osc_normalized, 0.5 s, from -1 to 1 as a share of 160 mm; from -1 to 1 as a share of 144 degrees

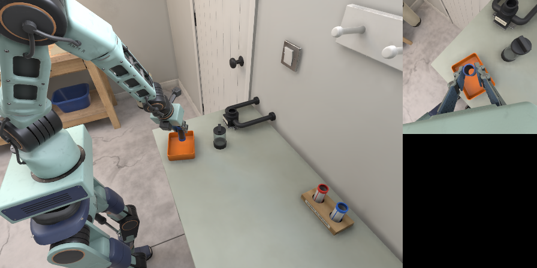R 426 106 107, 29 42 -86, 82 -57 0, 29. Base. Camera 304 -581 697, 21 71 -67, 93 -36 -8

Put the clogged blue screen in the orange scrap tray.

[0.007, -0.022, -0.229, 0.000, 0.000, 0.000, 0.63, 0.000, 0.000, 0.000]
